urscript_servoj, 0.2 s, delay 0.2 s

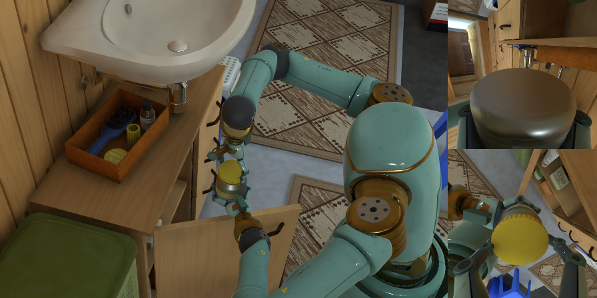R joints 116 16 -81 105 97 -99 124, 409 27 365, 0 -1 -100, 82 -57 0, 55, tips 0 -35 96, 0 31 97. L joints 90 57 -109 131 -68 -31 37, 417 13 303, 56 -83 0, 83 56 0, 47, tips 0 30 95, 0 -28 95. Torso joints 24. Camera 283 780 1214, 13 -68 -72, -96 -26 7
servoj([2.0274, 0.2864, -1.4099, 1.8327, 1.6961, -1.7318, 2.1669]) # right
rq_move(87) # right
set_thumb([0.000, -0.035, 0.096]) # right
set_index([0.000, 0.031, 0.097]) # right
servoj([1.5660, 1.0007, -1.9054, 2.2897, -1.1937, -0.5465, 0.6519]) # left
rq_move(110) # left
set_thumb([0.000, 0.030, 0.095]) # left
set_index([0.000, -0.028, 0.095]) # left
set_torso([0.024])

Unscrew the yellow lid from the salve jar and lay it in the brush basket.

servoj([1.9947, 0.2713, -1.3700, 1.8283, 1.6725, -1.7688, 1.4217]) # right
rq_move(132) # right
set_thumb([0.000, 0.008, 0.079]) # right
set_index([0.000, -0.021, 0.058]) # right
servoj([1.5635, 1.0029, -1.9053, 2.2887, -1.2077, -0.5405, 0.6618]) # left
rq_move(158) # left
set_thumb([0.000, -0.005, 0.083]) # left
set_index([0.000, 0.021, 0.061]) # left
